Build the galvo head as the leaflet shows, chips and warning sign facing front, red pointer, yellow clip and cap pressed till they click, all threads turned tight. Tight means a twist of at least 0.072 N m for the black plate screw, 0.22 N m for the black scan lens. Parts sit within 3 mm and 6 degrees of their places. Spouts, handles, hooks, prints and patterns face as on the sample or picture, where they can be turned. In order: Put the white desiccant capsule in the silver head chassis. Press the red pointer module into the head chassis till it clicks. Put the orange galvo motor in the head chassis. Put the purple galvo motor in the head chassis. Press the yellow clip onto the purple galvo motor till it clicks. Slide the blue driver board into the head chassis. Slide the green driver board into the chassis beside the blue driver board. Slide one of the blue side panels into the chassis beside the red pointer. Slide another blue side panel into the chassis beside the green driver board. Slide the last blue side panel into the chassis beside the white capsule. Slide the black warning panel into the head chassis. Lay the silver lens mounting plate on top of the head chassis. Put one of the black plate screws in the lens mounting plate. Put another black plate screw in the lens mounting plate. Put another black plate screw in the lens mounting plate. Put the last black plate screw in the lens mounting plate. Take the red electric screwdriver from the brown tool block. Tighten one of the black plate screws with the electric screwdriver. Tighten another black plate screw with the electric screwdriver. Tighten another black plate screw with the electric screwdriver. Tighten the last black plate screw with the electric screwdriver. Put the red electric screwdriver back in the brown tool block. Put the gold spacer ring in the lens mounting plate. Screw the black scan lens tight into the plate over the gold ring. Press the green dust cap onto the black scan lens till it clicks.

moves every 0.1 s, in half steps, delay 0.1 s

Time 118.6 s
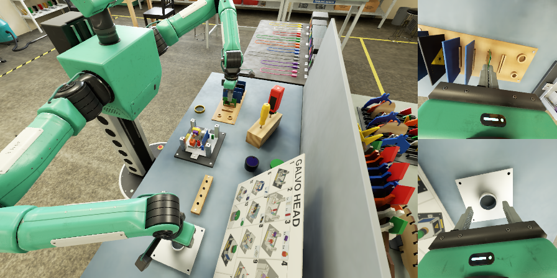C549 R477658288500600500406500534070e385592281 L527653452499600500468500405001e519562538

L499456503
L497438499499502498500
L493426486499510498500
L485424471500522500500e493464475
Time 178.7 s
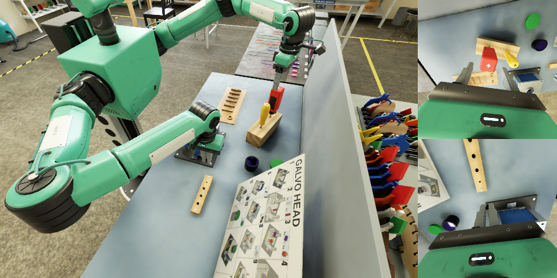C549 R499643356500600500406500533008e435577292 L569607412498600500437499422065e524555494

R504470569e549480531
R501486549
R499498528
R500502511
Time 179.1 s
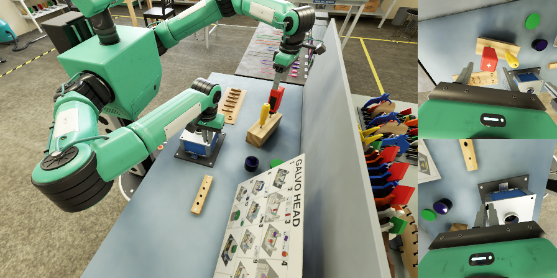C549 R500637369500600500406500533008e442574297 L570607412498600500437499422065e524555494

R499502504
hold
hold
hold
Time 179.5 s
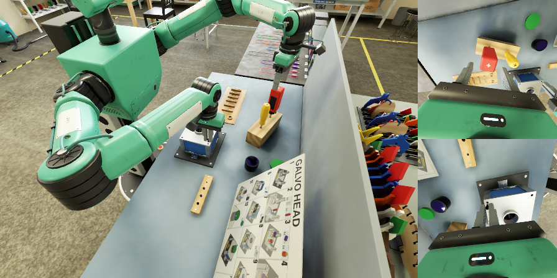C549 R500638370500600501406500533008e443574297 L569607412498600500437499422065e524554494

hold
hold
hold
R497498499
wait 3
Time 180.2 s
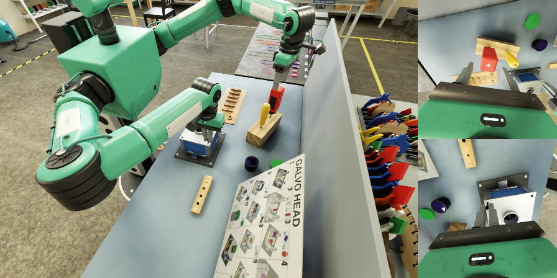C549 R500638369500600501406500533008e442574297 L569607412498600500437499422065e524554494

R497502503
R496504501
R498506501
R498506501
R498508501
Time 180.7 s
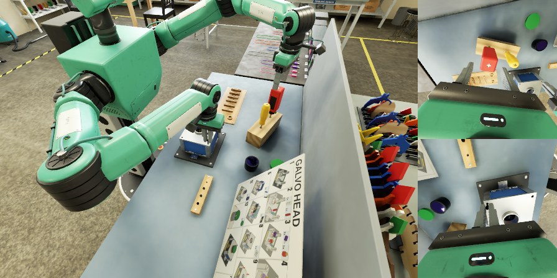C549 R500639369500600501406500533008e443575297 L569607412498600500437499422065e524554494

R498508501
R499508503
R499510503
R498510501
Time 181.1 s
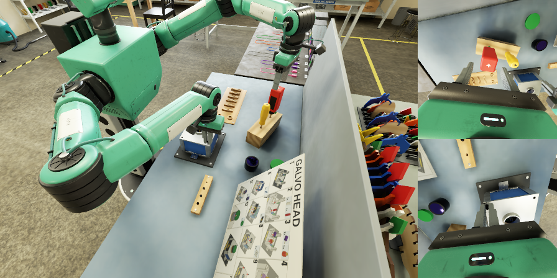C549 R500641369500600501406499533008e443576297 L569607412498600500437499422065e524554494

R498506501
R498502501
hold
hold
R498500501500500500510
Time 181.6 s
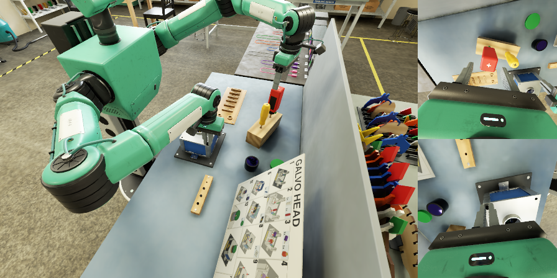C549 R500642369500600501406500533008e443577297 L569607412498600500437499422065e524555494

R498500501500500500509
hold
hold
R499494503
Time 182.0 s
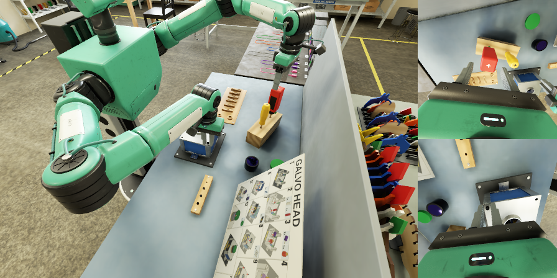C549 R500643369500600501406499533017e443577297 L569607412498600500437499422065e524555494

R498484501
R497474499
R498470494
R495480481
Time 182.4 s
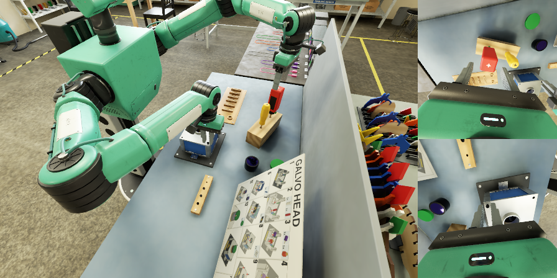C549 R500638368500600501406500533017e442575297 L569607412498600500437499422065e524554494

R494498460
R491514435e454514472
R487526417e444520469
R486536409500500500505e440526469
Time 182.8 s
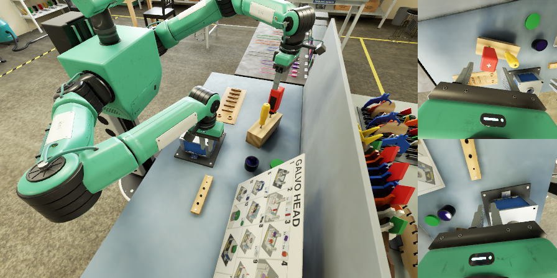C549 R498642353500600501406499533017e432578291 L569607412498600500437499422065e524555494

R489548410
R489554417
R491558427
R492550443
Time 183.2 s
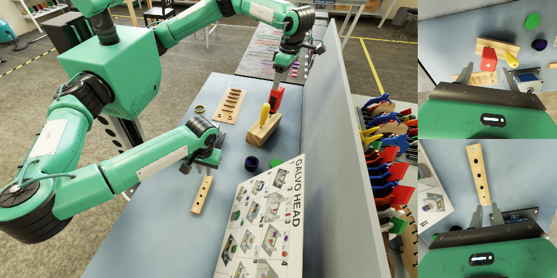C549 R496654335499600501406499533022e420585285 L569607412498600500437499422065e524555494

R493534464
R496516482
R499504496
hold
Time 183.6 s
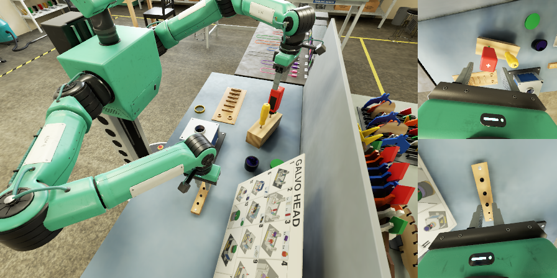C549 R495658331499600501406499533022e417588284 L569607412498600500437499422065e524555494

hold
hold
R499498503
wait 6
R499504503
R499514503
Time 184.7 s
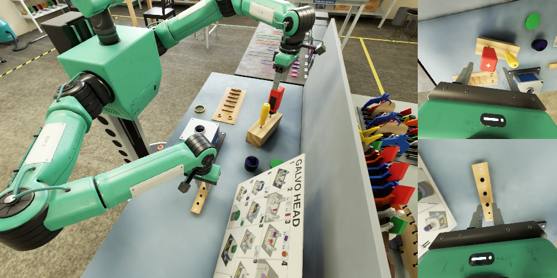C549 R495658331500600501406499533022e417588284 L569607412498600500437499422065e524555494

R499518503
R499516503
R499508503
hold
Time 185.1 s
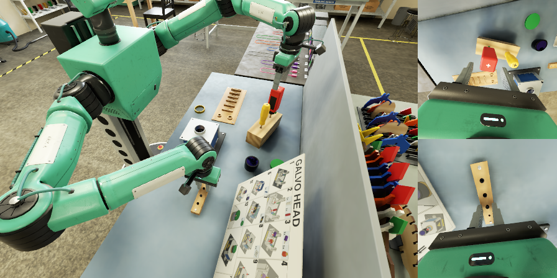C549 R495662331499600501406499533022e417589284 L569607412498600500437499422065e524555494

R499498503
R499498503500500500478
hold
hold
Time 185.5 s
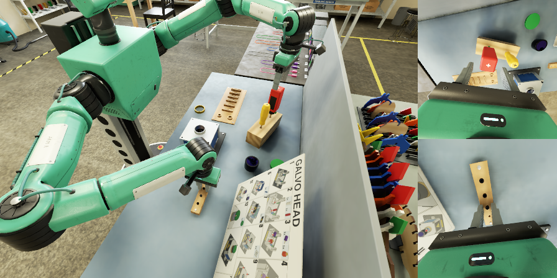C549 R495662331499600501406499533008e417589284 L569607412498600500437499422065e524555494

hold
R499494503
R499486503
R499474503
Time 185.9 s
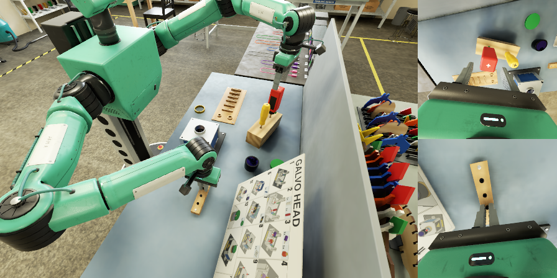C549 R495660331499600501406499533008e417589284 L569607412498600500437499422065e524555494

R497462503
R493462511e503480503
R487468524
R481472541498500501500
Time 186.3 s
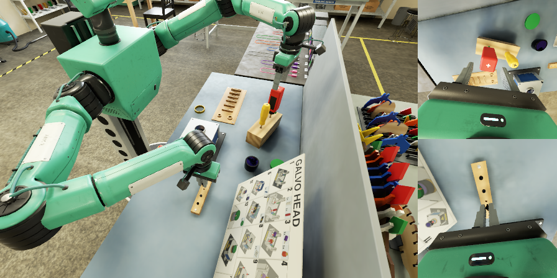C549 R494654334500600501406499533008e417586284 L569607412498600500437499422065e524555494

R472472559
R465468574
R462464582
R460462585
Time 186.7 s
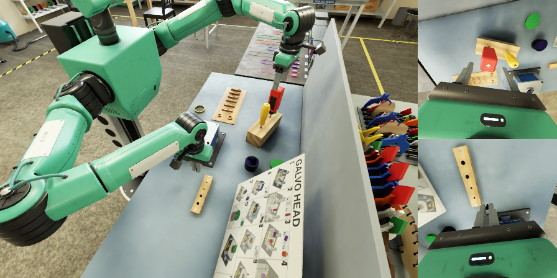C549 R486646351500600500406500533008e420582286 L569607412498600500437499422065e524555494

R458462585
R460464585e538468518
R460464585
R463470579500500500500
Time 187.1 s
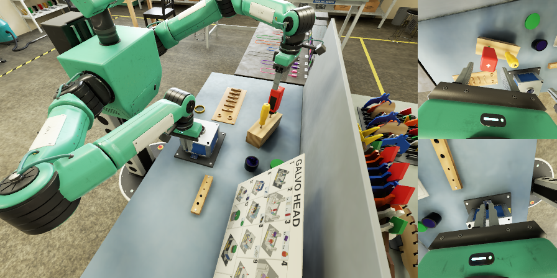C549 R479639367500600500406500533008e429576290 L569607412498600500437499422065e524555494

R468484569
R476494551
R484500531
R491502516
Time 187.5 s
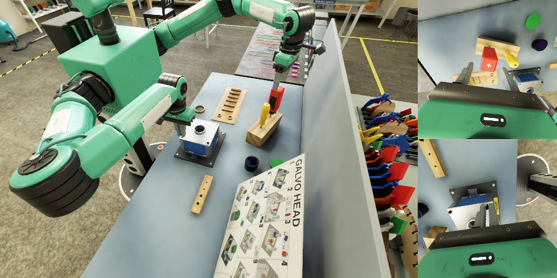C549 R474637378500600500406500533008e436573294 L570607412498600500437499422065e524555494

hold
hold
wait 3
R499502503
R499504504
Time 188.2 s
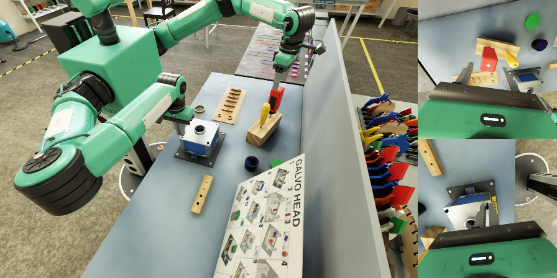C549 R474638379500600500406500533008e437573295 L569607412498600500437499422065e524555494

R499504504
R499504503
R498506501
R498508501
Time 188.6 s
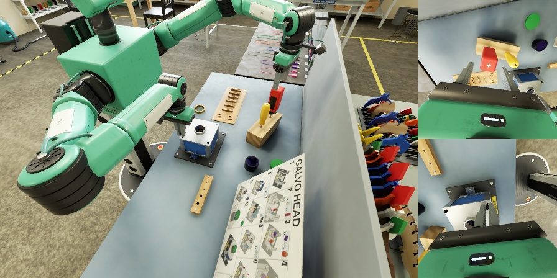C549 R474639379500600500406500533008e438574295 L569607412498600500437499422065e524555494

R498510501
R499512503
R499510503
R498506501
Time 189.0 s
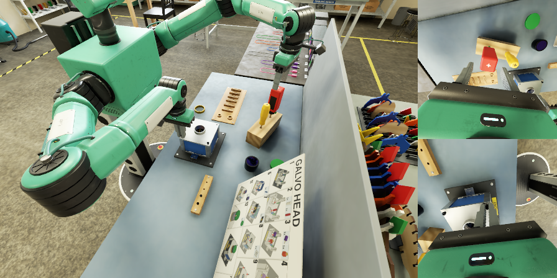C549 R474642379500600500406500533008e438575295 L569607412498600500437499422065e524555494

R498502501
hold
hold
R499500503500500500510
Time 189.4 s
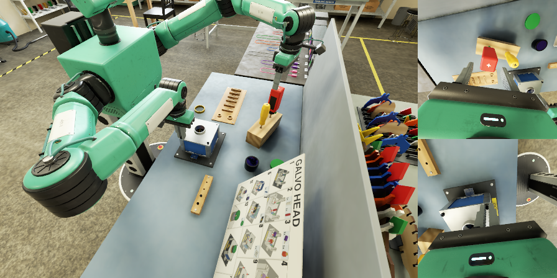C549 R474642379500600500406500533008e438575294 L569607412498600500437499422065e524555494

R499500503500500500509
hold
R498498501
R498494501
R498484501
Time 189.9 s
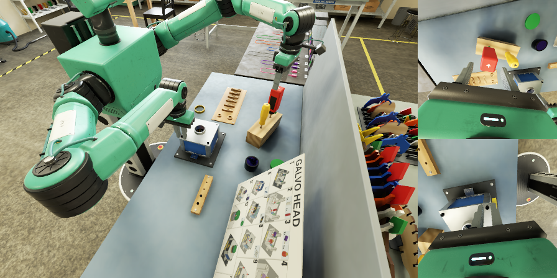C549 R474642379500600500406499533017e438575294 L569607412498600500437499422065e524555494

R500476500e494482502
R501470497
R503478486
R509492467
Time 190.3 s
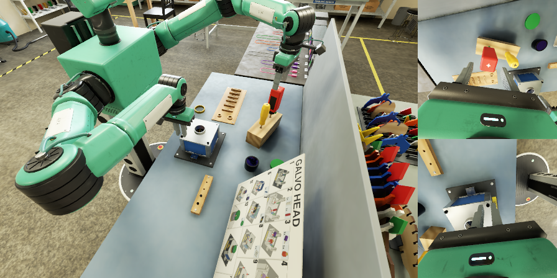C549 R474637378500600500406500533017e436572294 L569607412498600500437499422065e524555494

R517506447
R525514427
R529518415
R529518411
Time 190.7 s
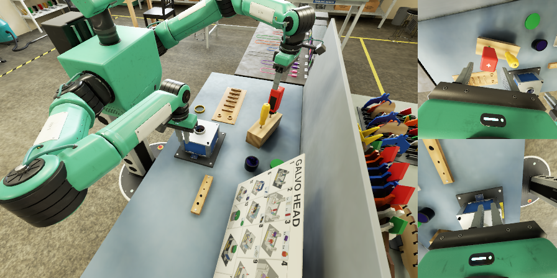C549 R480640362500600501406499533017e425578288 L569607412498600500437499422065e524555494

R531520410500500500505e453522481
R533520409e459518485
R532526412e469518490
R530536417
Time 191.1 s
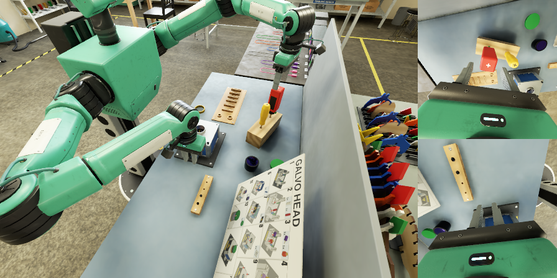C549 R487645342499600501406499533022e415583284 L569607412498600500437499422065e524555494

R528542424
R524548432
R518544449
R512530468
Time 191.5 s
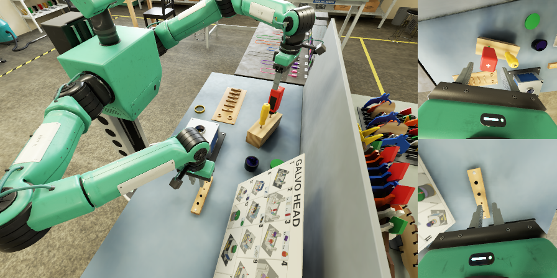C549 R491655328499600501406499533022e411588283 L569607412498600500437499422065e524555494

R505514485
R501504496
hold
hold
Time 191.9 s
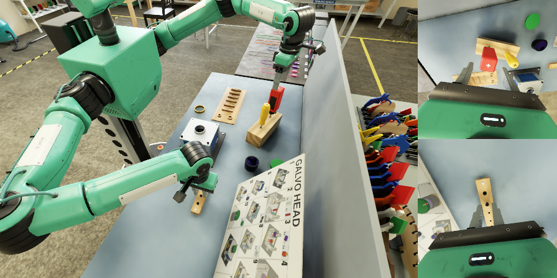C549 R493658324499600500406499533022e411589283 L569607412498600500437499422065e524555494

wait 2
R499504503
R499512503
R499518503
R501516502
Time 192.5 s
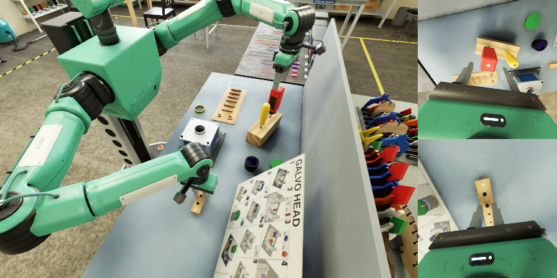C549 R493661324499600500406499533022e411590283 L569607412498600500437499422065e524555494

R501508502
hold
hold
R497498503500500500478
hold
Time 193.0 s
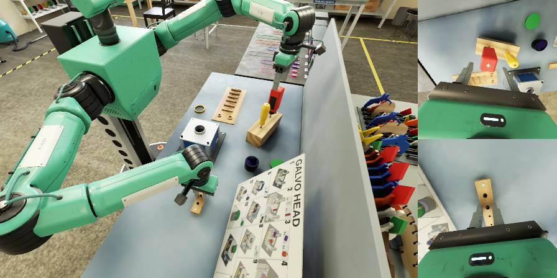C549 R493662324499600500406499533022e412590283 L569607412498600500437499422065e524555494

R499498503
hold
R499492503
R499484503
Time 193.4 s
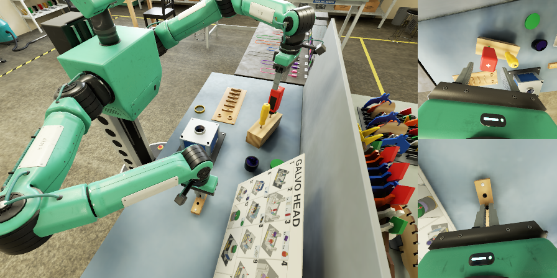C549 R493662324499600501406499533008e412590283 L569607412498600500437499422065e524555494

R498468505
R497448510
R497432522e508474504
R493426541e515464507
